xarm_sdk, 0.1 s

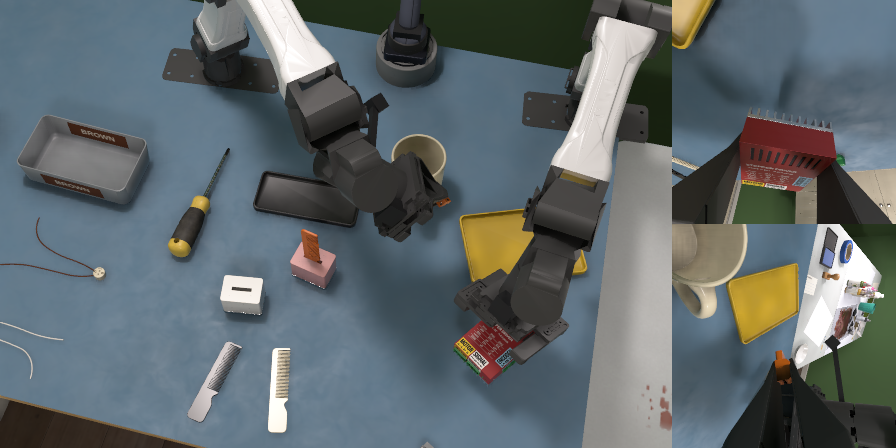R 342 80 1059, -5 76 -65, -32 61 73, 12. L 482 200 963, 34 -26 -90, 63 78 1, 66. Camera 963 69 2070, -48 -10 -87, -17 99 -2
right.set_servo_cartesian([342.2, 79.9, 1059.4, 131.8, 12.5, -165.5])
right.set_gripper_position(131)
left.set_servo_cartesian([481.8, 199.9, 963.3, 179.2, 25.5, 140.5])
left.set_gripper_position(746)

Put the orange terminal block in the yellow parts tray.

right.set_servo_cartesian([342.2, 79.9, 1059.1, 131.8, 12.5, -165.5])
right.set_gripper_position(18)
left.set_servo_cartesian([478.8, 200.5, 936.7, 179.5, 25.0, 140.9])
left.set_gripper_position(628)
